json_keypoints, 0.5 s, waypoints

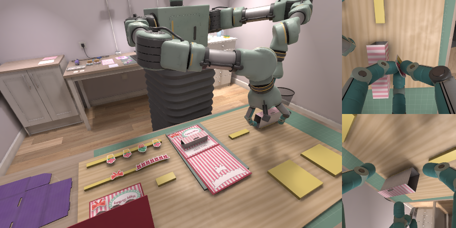R 558 47 115, -3 47 -88, -98 -21 -8, 75, tips 0 -46 147, 40 23 147, -39 23 146. L 463 123 131, -4 -19 -98, -90 -41 12, 4, tips 0 11 146, 7 -5 146, -9 -5 146. Base. Camera 850 -472 459, -76 37 -53, 47 88 -6
{"right": {"points": [561.0, -10.0, 220.3, 604.5, 56.4, 118.5, 511.6, 36.8, 110.6], "thumb": [0.0, -45.6, 146.8], "index": [39.7, 22.8, 146.6], "middle": [-39.4, 22.8, 146.1]}, "left": {"points": [467.7, 145.9, 248.8, 452.0, 118.3, 132.4, 473.6, 128.2, 129.6], "thumb": [0.0, 10.8, 146.0], "index": [7.4, -4.9, 145.9], "middle": [-8.9, -5.1, 145.8]}, "base": [0.0, 0.0, 0.000]}

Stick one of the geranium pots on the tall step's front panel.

{"right": {"points": [580.9, 112.6, 207.2, 620.0, 157.8, 92.7, 525.4, 146.7, 95.7], "thumb": [0.0, -45.7, 146.8], "index": [39.6, 22.9, 146.7], "middle": [-39.3, 22.9, 146.2]}, "left": {"points": [458.7, 186.6, 238.5, 469.0, 191.3, 118.6, 489.0, 189.9, 122.0], "thumb": [0.0, 6.9, 144.9], "index": [3.4, -1.9, 143.9], "middle": [-4.6, -2.0, 143.7]}, "base": [0.0, 0.1, 0.000]}
